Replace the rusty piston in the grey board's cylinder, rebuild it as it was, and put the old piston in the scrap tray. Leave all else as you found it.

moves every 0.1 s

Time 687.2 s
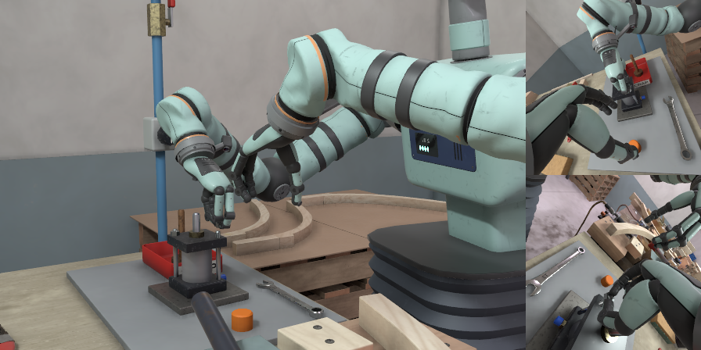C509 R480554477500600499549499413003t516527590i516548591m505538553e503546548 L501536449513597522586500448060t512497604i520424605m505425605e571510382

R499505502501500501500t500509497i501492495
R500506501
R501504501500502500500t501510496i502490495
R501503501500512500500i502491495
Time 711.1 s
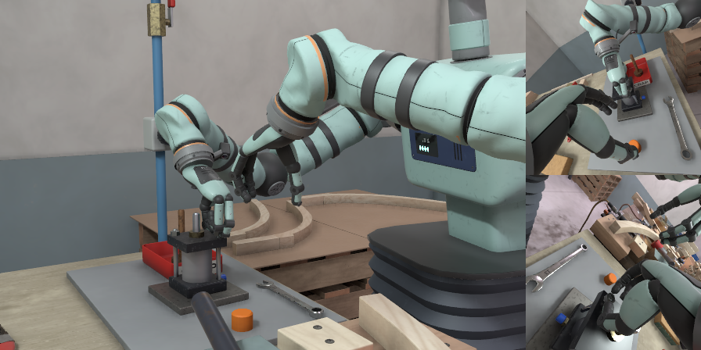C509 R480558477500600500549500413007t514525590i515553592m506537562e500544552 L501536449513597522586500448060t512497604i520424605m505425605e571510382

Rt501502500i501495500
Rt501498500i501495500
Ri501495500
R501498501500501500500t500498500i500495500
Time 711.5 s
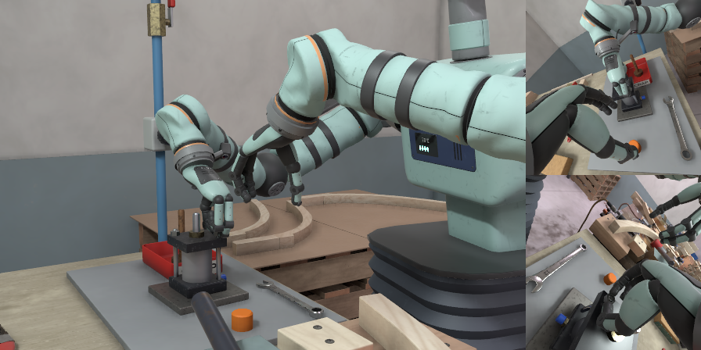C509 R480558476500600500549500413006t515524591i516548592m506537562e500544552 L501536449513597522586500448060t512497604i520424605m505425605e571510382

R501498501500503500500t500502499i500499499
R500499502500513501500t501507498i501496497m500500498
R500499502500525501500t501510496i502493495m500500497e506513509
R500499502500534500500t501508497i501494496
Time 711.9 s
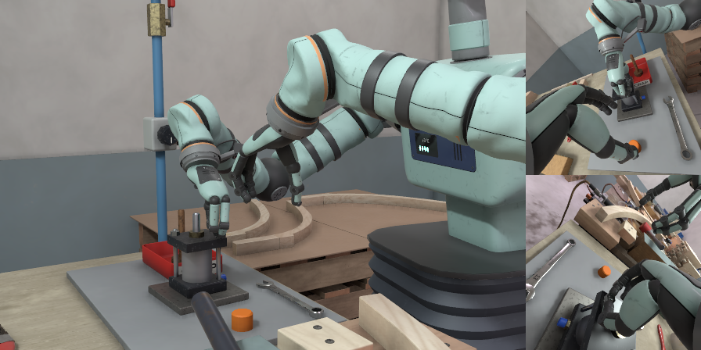C509 R480558477500600500524501403003t514526590i516547591m506537560e502547554 L501536449513597522586500448060t512497604i520424605m505425605e571510382

R500498502500538500500t501508497i501493496m500500497e508514510
R501498502500540500500m500500497
R501498501500540500500t501509496i501491495
R501498501500536500500m500500497e506507499
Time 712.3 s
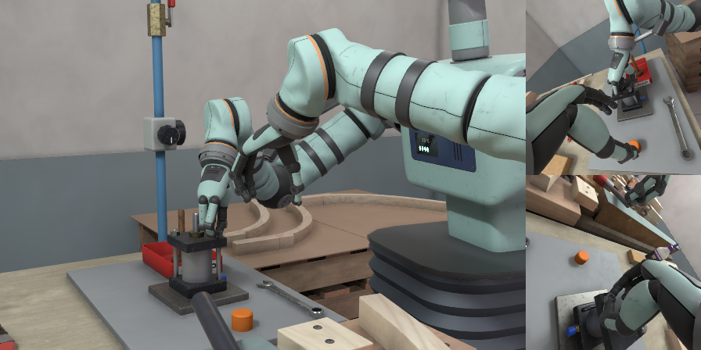C509 R480558477500600501472501404003t514526590i516547591m506537557e505552559 L501536449513597522586500448060t512497604i520424605m505425605e571510382

R501498501500530500500t501507497i501493496m500500498
R501498501500518500500t501502499i501498499m500500501
Rt500499500i500501500
Rt500498500i500501500
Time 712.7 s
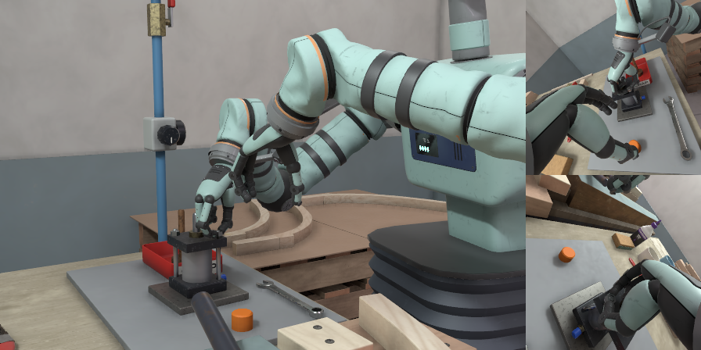C509 R479558477500600500446500416005t514525590i515548592m506537557e506553558 L501536449513597522586500448060t512497604i520424605m505425605e571510382

Rt500498500i500502500
Rt500497499i500502499
Rt500495500i500506500m500500501
Ri499506500m500500503
Rt500499500i499505500m500500504
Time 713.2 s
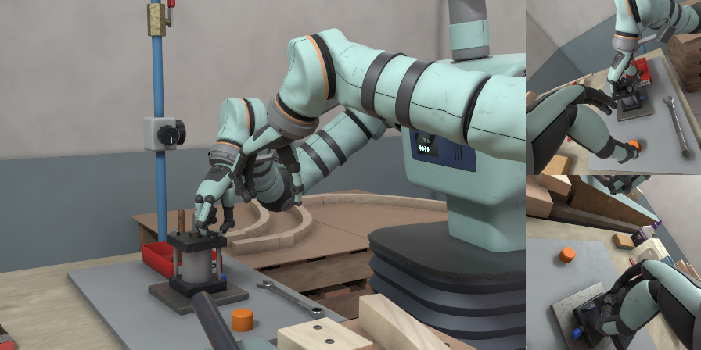C509 R480558477500600500446500416013t514520590i515554592m506537559e506553557 L501536449513597522586500448060t512497604i520424605m505425605e571510382

R501498501t501503500
R501498501500498500500m499500502
R501498501500486500500m499500502
R501497501500473500500
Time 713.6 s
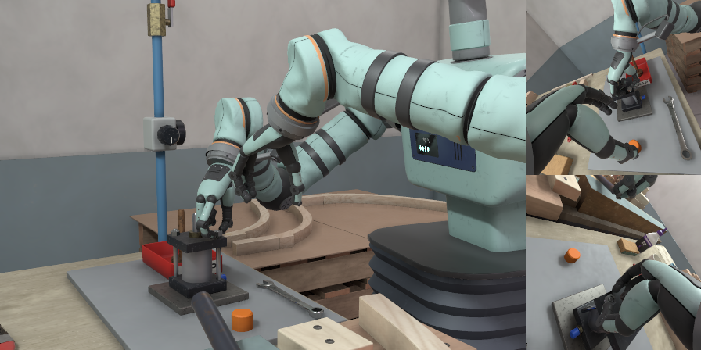C509 R480557477500600501459501409011t514523590i515556591m505536562e505552558 L501536448513597522586500448060t512497604i520424605m505425605e571510382

R501497501500465500500m500500501e495494500
R501497500499460500500
R501498500499458500500
R502499500499459500500t500502500i500497500e493486486
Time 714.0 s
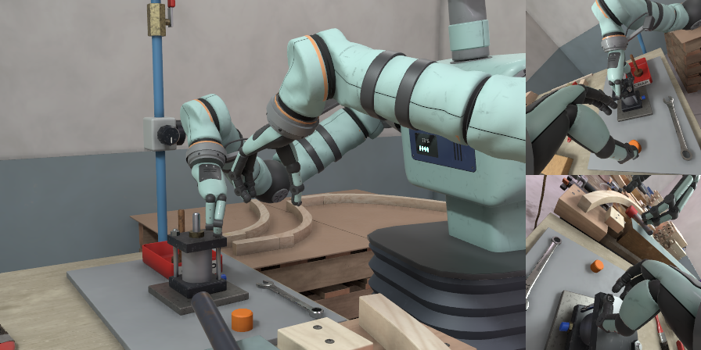C509 R480557477500600500510500401010t515523590i514556591m505536562e502548557 L501536449513597522586500448060t512497604i520424605m505425605e571510382

R502500500500462500500t500504500i500495500
R502500500500468500500t500504500
R501499501500481500500t500499500i501495500
Ri501495500
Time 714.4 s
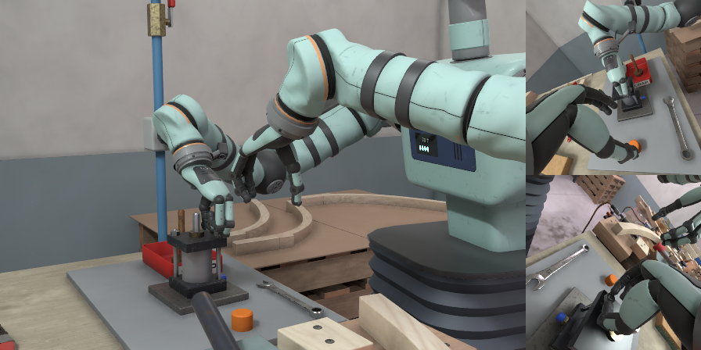C509 R480558477500600500554500416006t514524591i515550592m505536562e500542552 L501536449513597522586500448060t512497604i520424605m505425605e571510382

Ri501495500
R501499501500503500500i500495500
R501499501500514500500t500501499i500499499
R500499502500526500500t500505498i500496497m500500498e506515510
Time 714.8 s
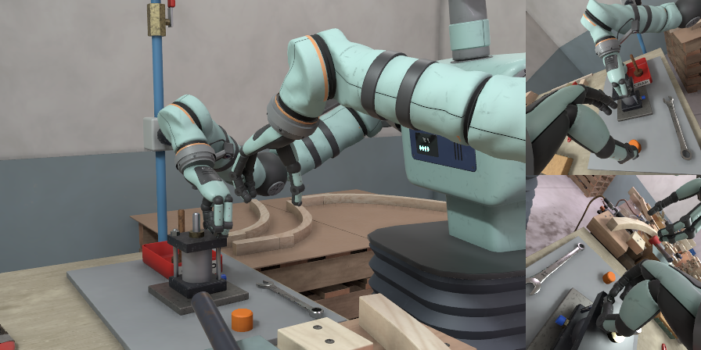C509 R480558476500600501546500411006t514523590i515547592m505536562e500544553 L501536448513597522586500448060t512497604i520424605m505425605e571510382

R499498503500535501500t501509497i502494496m500500497
R500498502500540501500t501509497i501493496e509515513
R501498502500542500500t501509497i501491495m500500497
R501498502500542500500i501491495m500500497e507510505
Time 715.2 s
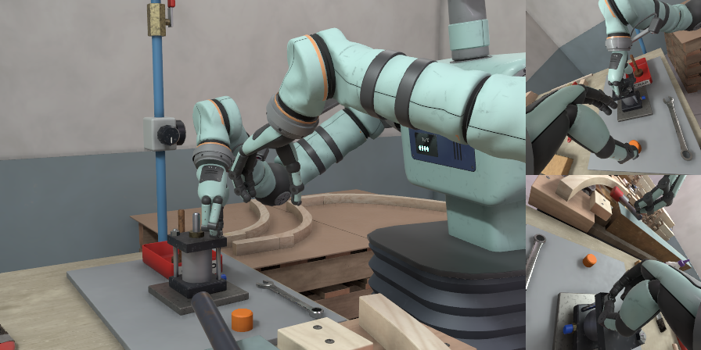C509 R480558477500600501482501402003t514526590i515547592m505537559e504550558 L501536449513597522586500448060t512497604i520424605m505425605e571510382

R501498501500538500500i502490495
R501498501499532500500t501507497i501492496
R501498501499519500500t501502499i501498499m500500501
Rt501500500i500501500
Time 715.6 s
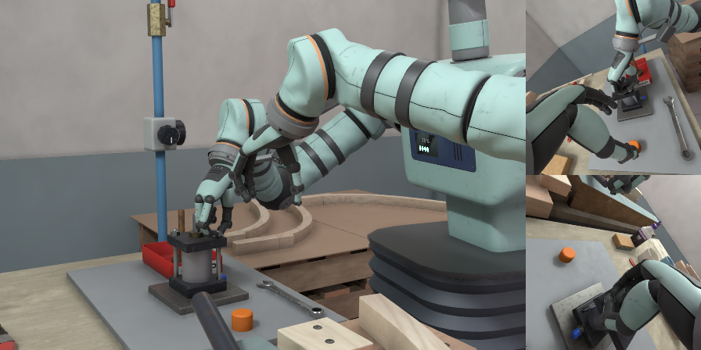C509 R479558477500600500446500416003t514526591i515547592m505537558e505552559 L501536449513597522586500448060t512497604i520424605m505425605e571510382

Rt501499500i500502500
Rt500498499i499502499
Rt500497499i500502499
Rt500494501i499506500m500500501
Rt500495500i499507500m500500502
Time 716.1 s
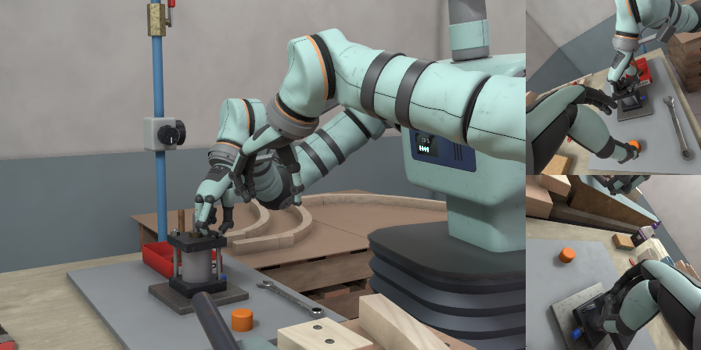C509 R480558477500600500446500416009t514522590i515551591m505537558e505552558 L501536449513597522586500448060t512497604i520424605m505425605e571510382

Rt500498500i499505500m500500503
Rt501502500m500500502
R501498501500498500500t501504500m500500502
R501498501500487500500
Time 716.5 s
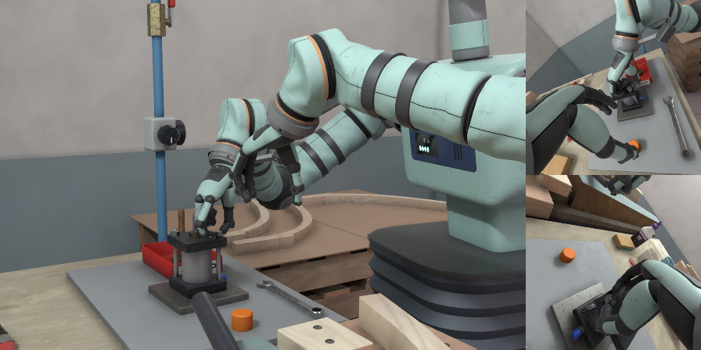C509 R480558477500600500447500415012t514521591i514556592m505536561e505552558 L501536449513597522586500448060t512497604i520424605m505425605e571510382

R501497501500474500500e497496501
R501497501500464500500m500500501
R501497500500460500500
R501498500500458500500e493489490
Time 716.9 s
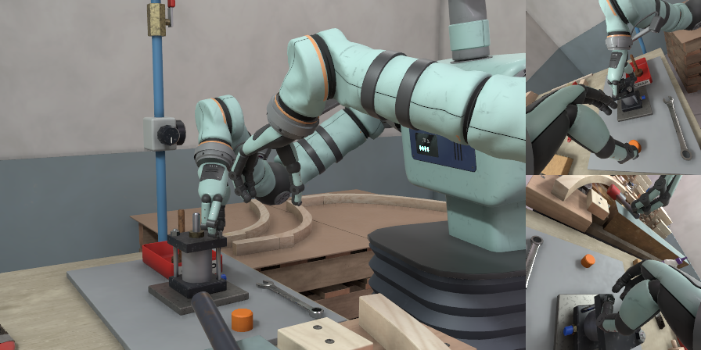C509 R480557477500600501494501400010t515523590i514556592m505536562e503549559 L501536449513597522586500448060t512497604i520424605m505425605e571510382

R501499501499458500500
R502500500499462500500
R502500500500468500500
R502499501500481500500
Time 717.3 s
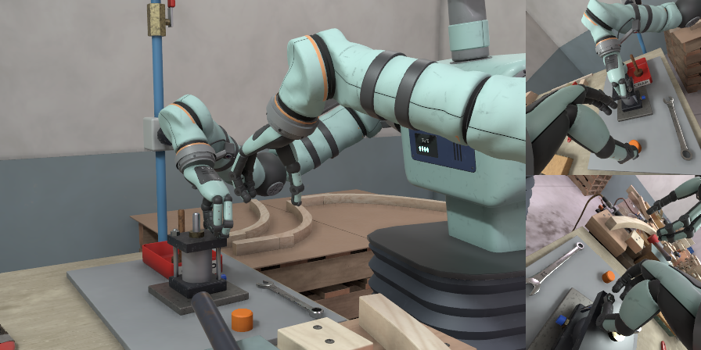C509 R480558476500600500549500413010t515523590i514556592m505536562e500543553 L501536449513597522586500448060t512497604i520424605m505425605e571510382

hold
hold
R501498502500503501500t500502500i500497500
R501498501500504501500t500504500i501495500
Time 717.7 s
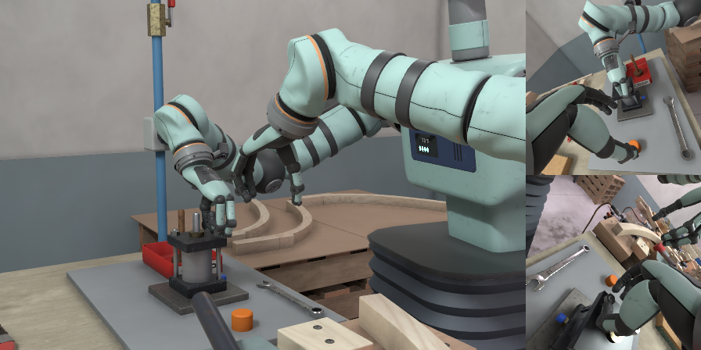C509 R480558476500600500553500415010t515523590i514556592m505536562e499542552 L501536449513597522586500448060t512497604i520424605m505425605e571510382

Rt500504500
R501499501t500499500i501495500
Ri500495500
Ri500495500
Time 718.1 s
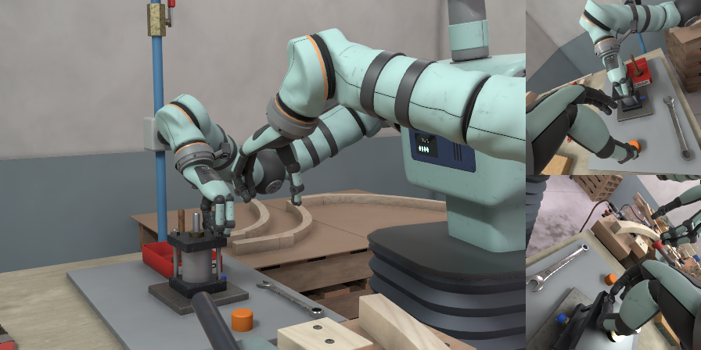C509 R480558477500600500551501414007t514524591i515549592m505536562e499543553 L501536449513597522586500448060t512497604i520424605m505425605e571510382

R501498501500501500500i500495500
R501498501500503500500i501495500
R500499502500513500500t500504499i500497498m500500499e505508504
R500499502500525500500t500508497i501495496m500500498
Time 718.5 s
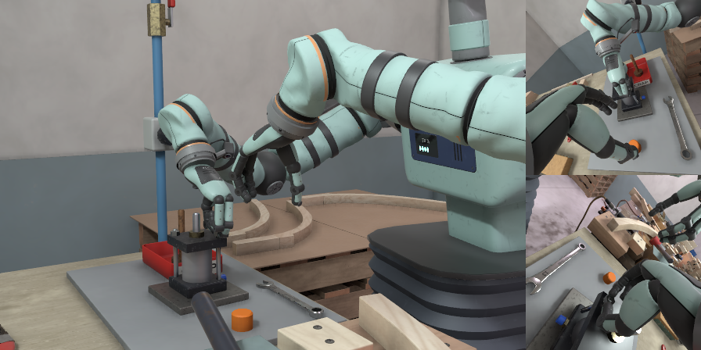C509 R480558476500600501547501412006t514523591i516546593m505536562e500544554 L501536448513597522586500448060t512497604i520424605m505425605e571510382

R500499502500534500500t501510496i502492494m500500497
R500499502500538500500e508514512
R500498502500539501500t502509496i502490494m500500497
R501498501500539501500i500490495e506510505
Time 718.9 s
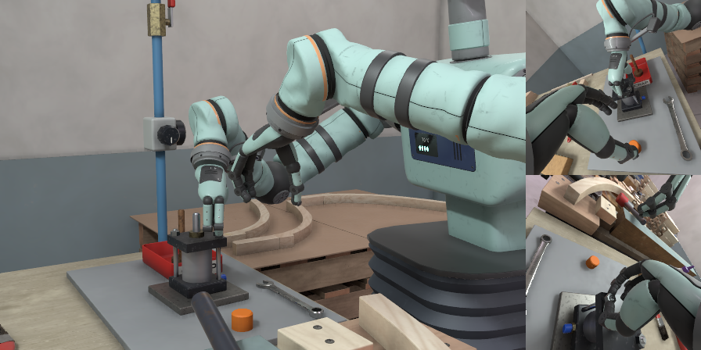C509 R480558477500600501496501400003t514526590i518546591m505536560e503549559 L501536449513597522586500448060t512497604i520424605m505425605e571510382

R501498501499536500500i500491495m500500497
R501498502499530500500t501507497i501493496
R501498501500518500500t500502499i500498499m500500501
Rt500499500i500500499
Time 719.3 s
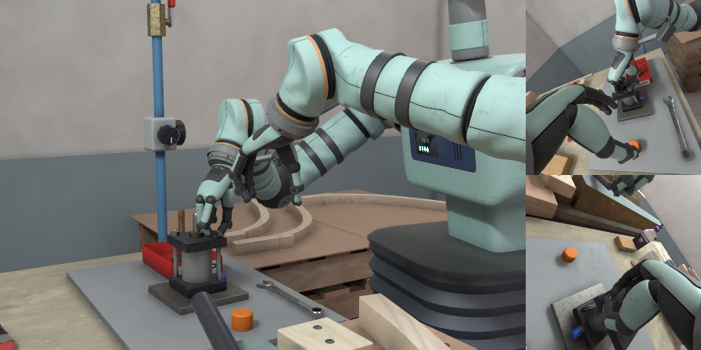C509 R480558477500600500448500415003t514526590i515546592m505536557e505552559 L501536449513597522586500448060t512497604i520424605m505425605e571510382

R502498501t500499500i500501500
Rt500498499i500501499
Rt500497499i500502499
Rt499494500i499506499m500500501
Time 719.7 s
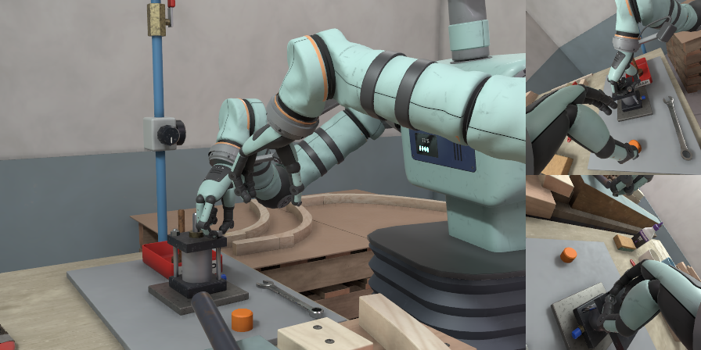C509 R480558477500600500448500415007t514523590i515549591m505536558e504551559 L501536449513597522586500448060t512497604i520424605m505425605e571510382

Rt500496501i499508500m500500502
Rt500499500i499506500
Rt501503500m500500503
R500498501500498500500
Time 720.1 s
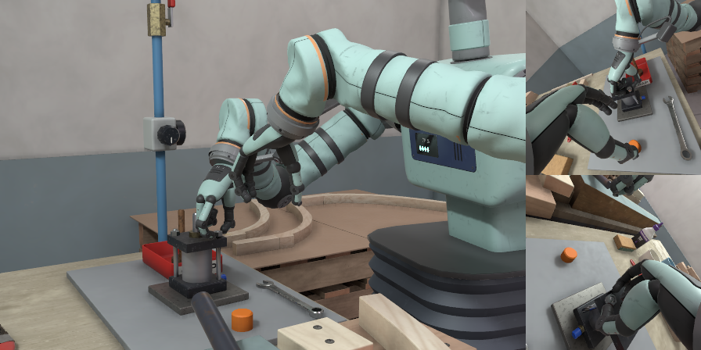C509 R480558477500600500448500414012t514521590i514556591m505536561e504551559 L501536449513597522586500448060t512497604i520424605m505425605e571510382

R501498501500486500500
R501497501500473500500e498497501
R501496500500465500500
R501497500499460500500
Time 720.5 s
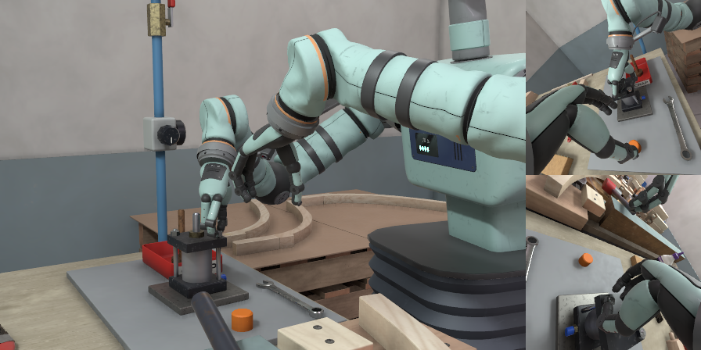C509 R480557477500600501488501401011t514523590i514556591m505536562e503550559 L501536449513597522586500448060t512497604i520424605m505425605e571510382

R501498500499458500500e493489490
R501499500499459500500t500503500i500497500
R502500500500462500500t500505500i500495500
R502500501500468500500
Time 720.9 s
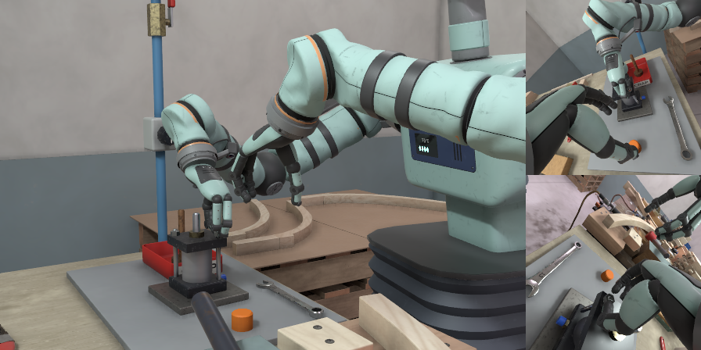C509 R480557477500600500546500411007t514525591i515553592m505536562e500544555 L501536449513597522586500448060t512497604i520424605m505425605e571510382

R502499501500481500500t500499500i501495500
Ri501495500
Ri501495500
R501499501500503500500t500499500i500495500
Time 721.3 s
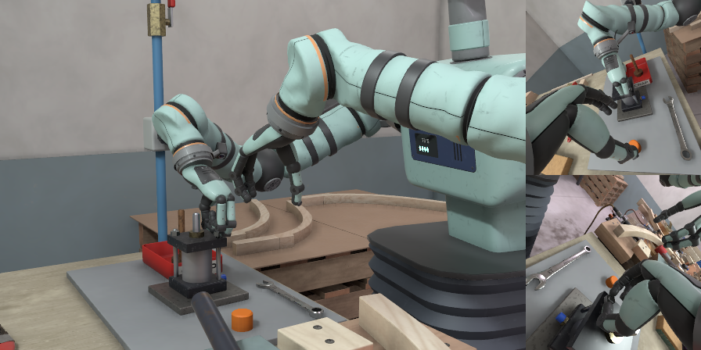C509 R480558477500600500556500417006t514523591i516548592m505536562e499541552 L501536449513597522586500448060t512497604i520424605m505425605e571510382

R500499501500514500500i500495500e505509504
R500499502500527501500t500501500i500499500
R500499502500536501500t501505498i501497497m500500499
R499499503500540500500t501509497i501494496m500500497e508515514
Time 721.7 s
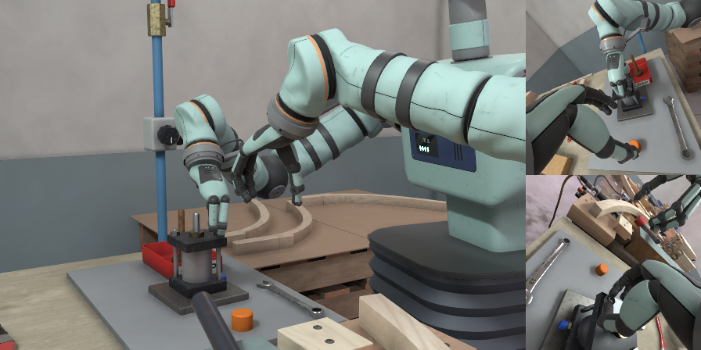C509 R480558477499600501515501401005t514524590i516547592m505536562e501546557 L501536448513597522586500448060t512497604i520424605m505425605e571510382

R500499503500541500500t501510496i502492494
R501499502500541500500i502491494m500500497e506510506
R501498501500538500500i502490494m500500497
R501498501500532500500t501506498i500492496m500500498
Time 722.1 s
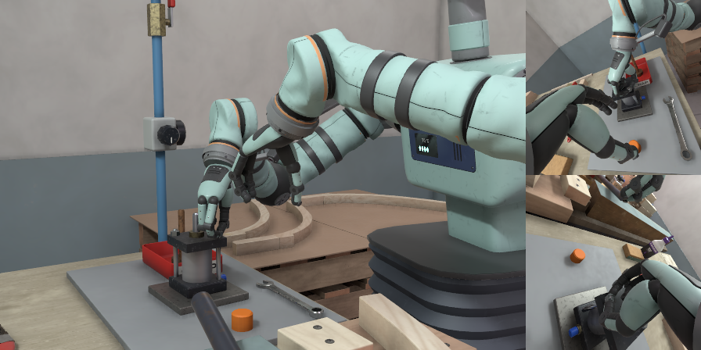C509 R480558477500600501457501409003t514526590i516547592m505536558e503550560 L501536449513597522586500448060t512497604i520424605m505425605e571510382

R501498501499519501500t501502499i500497499m500500501
Rt500499500i501501500
R501498501500501500500t500498500i501502500
Rt500497500i500502500
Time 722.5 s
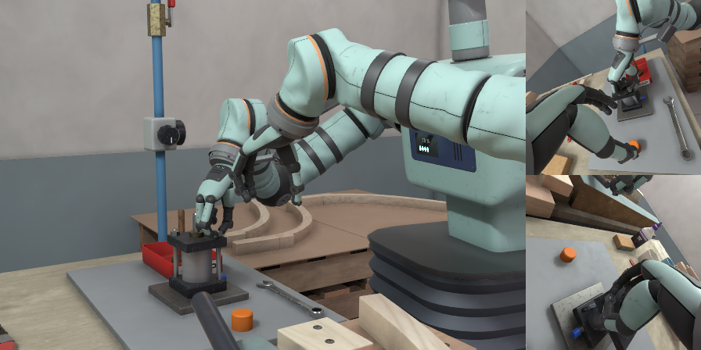C509 R480558477500600500447500415005t514525590i516548592m505536559e504551560 L501536449513597522586500448060t512497604i520424605m505425605e571510382

Rt500497500i500502500
Rt500496500i500506500m500500501
Rt500498500i499507500m500500502
R501498501t501500500i499505499m500500502
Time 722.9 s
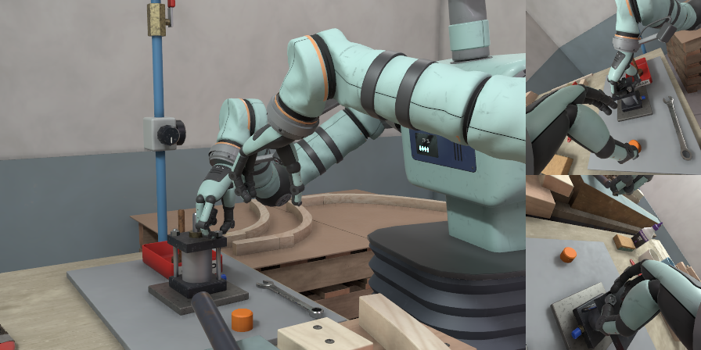C509 R480558477500600500447500415012t514521590i516555592m505536560e504551560 L501536449513597522586500448060t512497604i520424605m505425605e571510382

Rt501502500m500500502
R501498501500497500500i499501500
R501498501500486500500
R501497501500474500500m500500501e498497500
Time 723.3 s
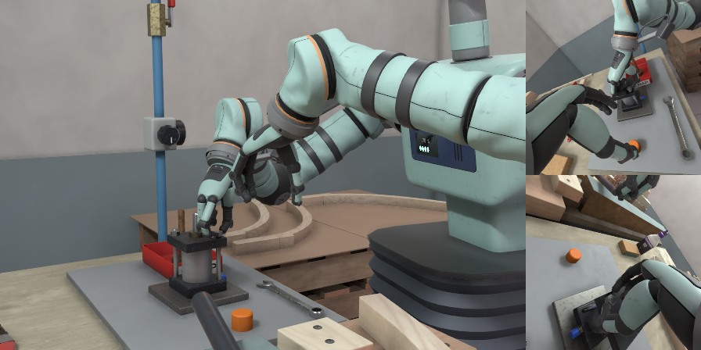C509 R480557477500600501461500408011t515523590i515556592m505536562e503550560 L501536449513597522586500448060t512497604i520424605m505425605e571510382

R501497501500465500500
R501497500500460500500
R501498500500458500500e494489489
R501499500499458500500
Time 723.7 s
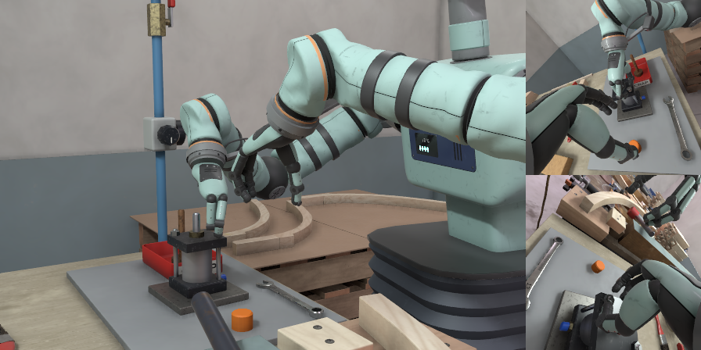C509 R480557477500600501520501402011t515523590i515556592m505536562e501546558 L501536449513597522586500448060t512497604i520424605m505425605e571510382

R502500500499462500500
R502500501500468500500
R501499501500481500500
hold
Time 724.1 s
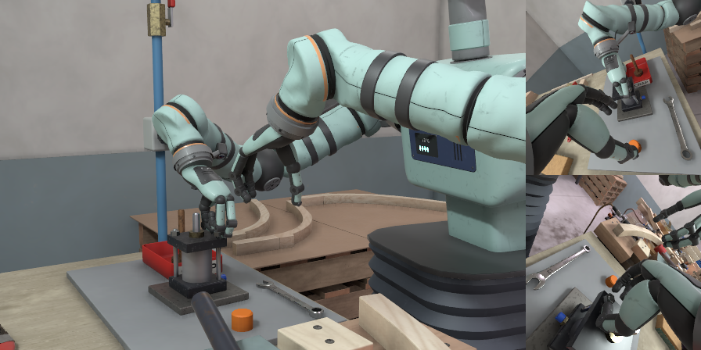C509 R480558476500600500556500417011t515523590i515556592m505536562e499541553 L501536448513597522586500448060t512497604i520424605m505425605e571510382

hold
hold
R501499502500505500500t500505500i500495500
R500499501500509500500
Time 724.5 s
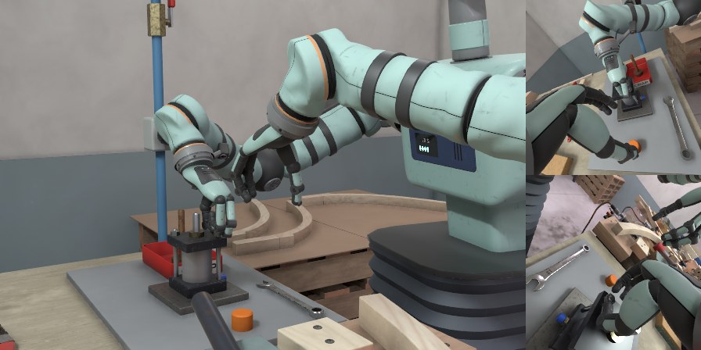C509 R480558477500600500551500414008t515524591i515554592m505536562e499541553 L501536449513597522586500448060t512497604i520424605m505425605e571510382

Ri501495500
Rt500498500i501494500
R501499501500501500500i501495500
Ri501494500
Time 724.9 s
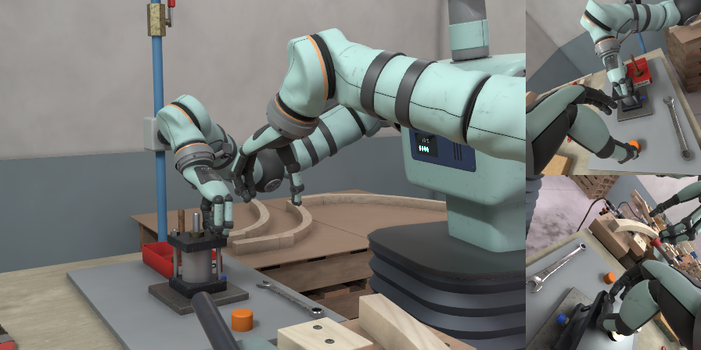C509 R480558476500600500548500412006t514523591i516548592m505536562e499542554 L501536449513597522586500448060t512497604i520424605m505425605e571510382

Rt500501499i500498499
R501498501500503500500t500505498i500496497m500500498
R501498502500513500500t500506498m500500497e504509503
R500499502500525500500i501496498
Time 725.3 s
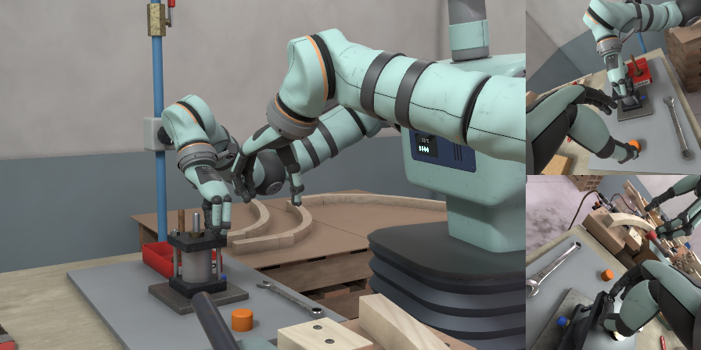C509 R480558476500600500535500406004t514525590i515547592m506536560e500544555 L501536449513597522586500448060t512497604i520424605m505425605e571510382

R500499502500533500500t501504499m500500497
R501498502500537501500t501504498i501494497m500500497e507512512
R501498502500539501500t501505498
R501498501500539500500t501506498i501493496m500500497
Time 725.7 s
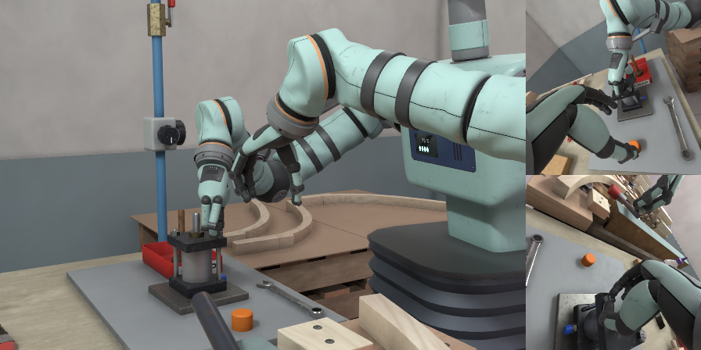C509 R480558477500600501479501402003t514526590i515547592m506536557e502549560 L501536449513597522586500448060t512497604i520424605m505425605e571510382

R501498501500535500500t501507497i502492495e504505500
R501498501500529500500t501506497i501493496
R502498501500518500500t500502499i500498499m500500501
Rt500499500i499501500
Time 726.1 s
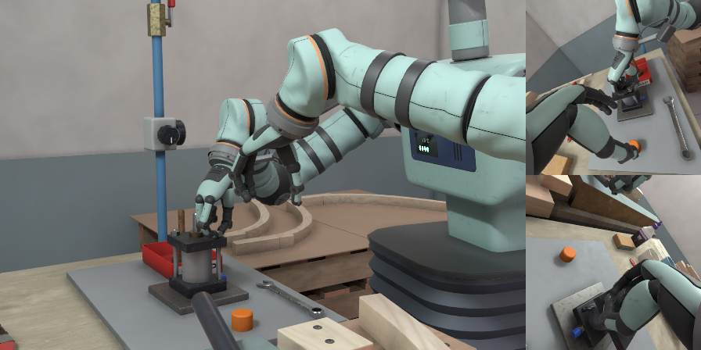C509 R480558477500600500446500416003t514526590i515548592m506536556e503550560 L501536449513597522586500448060t512497604i520424605m505425605e571510382

Rt500498500i500502500
Rt501497500i500502500m500500501
Ri500502500
Rt500495500i499506500m500500501
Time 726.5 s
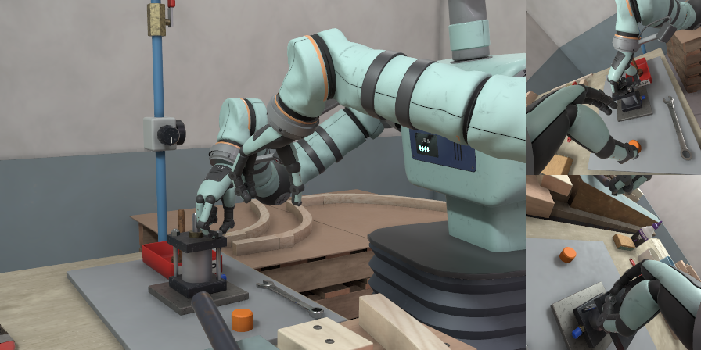C509 R480558477500600501446500416008t514523590i515550592m506536557e503550560 L501536449513597522586500448060t512497604i520424605m505425605e571510382

Rt500497500i499506499m500500503
Rt500499500m500500504
Rt501503500
R501498501500498500500t500503500m500500502
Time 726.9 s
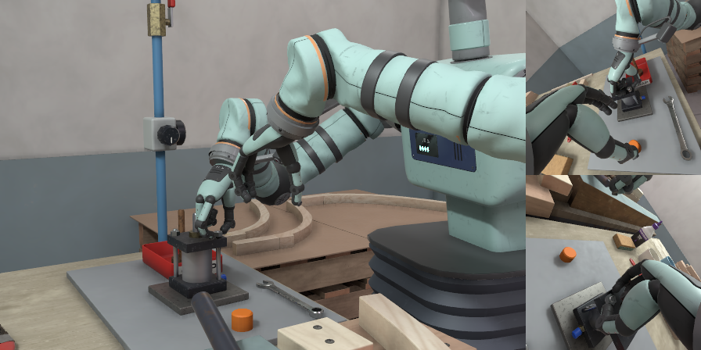C509 R480558477500600501447501415012t514522590i514556591m506536561e503550560 L501536449513597522586500448060t512497604i520424605m505425605e571510382

R501498501500487500500t500502500m500500502
R501497500500473500500
R500497500499464500500e496495499
R500497501499460500500
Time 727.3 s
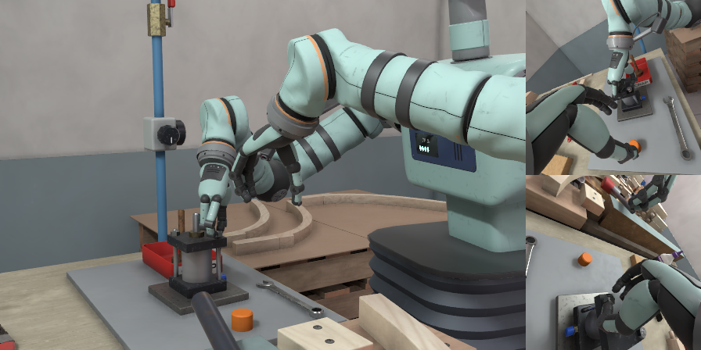C509 R480557477500600501487501401011t514523590i514556591m506536562e502548561 L501536449513597522586500448060t512497604i520424605m505425605e571510382

R501498501499459500500e495490490
R502499500500459500500t500502500i500497500
R502500500500462500500t500504500i500495500
R502500501499468500500
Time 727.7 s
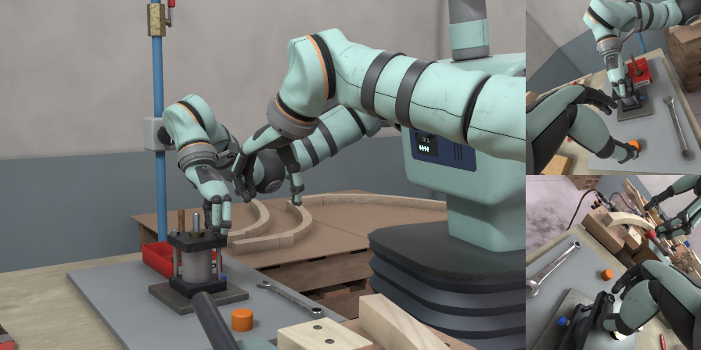C509 R480558477500600501539501408008t514524591i515554592m506536563e499543556 L501536449513597522586500448060t512497604i520424605m505425605e571510382

R501499501499481500500t500499500i501495500
R501499501500493500500i500495500
Ri500495500
R501498501500503501500i500495500
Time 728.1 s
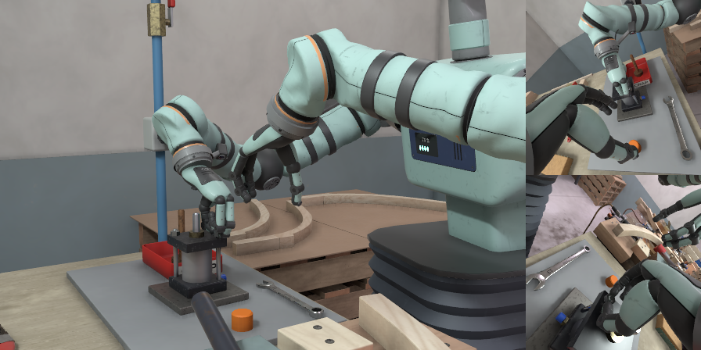C509 R480558476500600500555500416006t514523591i515548592m506536563e498541553 L501536449513597522586500448060t512497604i520424605m505425605e571510382

R500498501500515501500t500501499i500499499e504509504
R500499502500527500500t501505498i501496497m500500498
R500499503500535500500t501509497i501494496m500500497
R500499502500540500500t501509496i501492495e506513514
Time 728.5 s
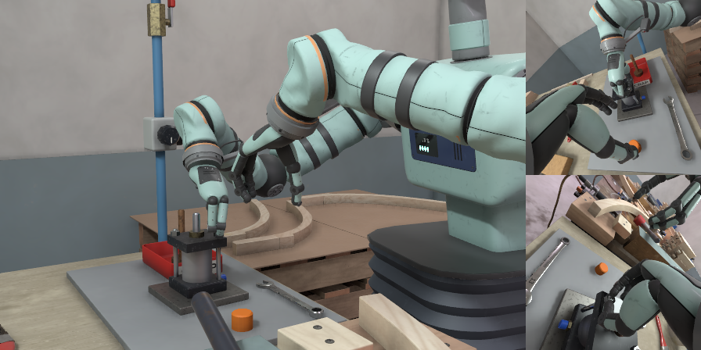C509 R480558477499600501514501401004t514525590i515547592m506536560e500545558 L501536448513597522586500448060t512497604i520424605m505425605e571510382

R500498502500542500500t501508497i502492495m500500497
R501498502500542500500t501509497i502490495m500500497e505509506
R501498501500538500500
R502498501500531500500t501507497i501492496
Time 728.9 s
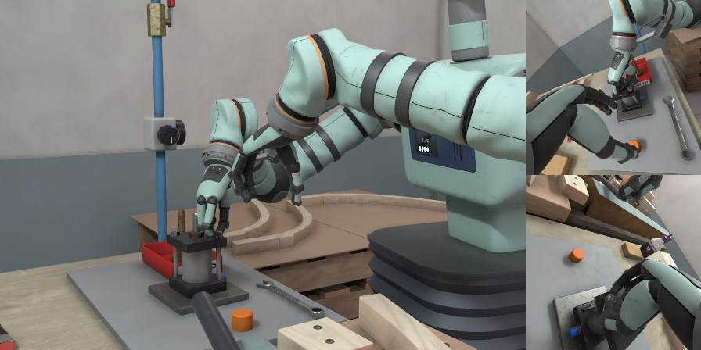C509 R479558477500600501456501410003t514526590i516546592m506536557e502549561 L501536449513597522586500448060t512497604i520424605m505425605e571510382

R502498501500519501500t501502499i500498499m500500501
Rt501500500i500501500
Rt501498500i500502500
Ri500502499
